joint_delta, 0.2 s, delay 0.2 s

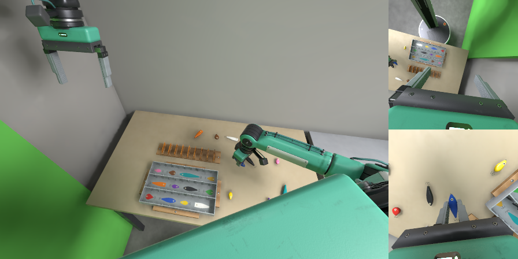R joints 12 54 -38 106 48 -81 12, 445 -370 903, 0 -1 -100, -39 92 -1, 20. L joints 132 15 -131 83 140 -89 22, 583 115 1380, -24 14 -96, 41 91 3, 110. Torso joints 863. Base. Head -19 50. Camera 128 -27 1649, 60 -21 -77, -32 -95 0

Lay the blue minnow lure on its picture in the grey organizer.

R545399414547425427495498 B500500500
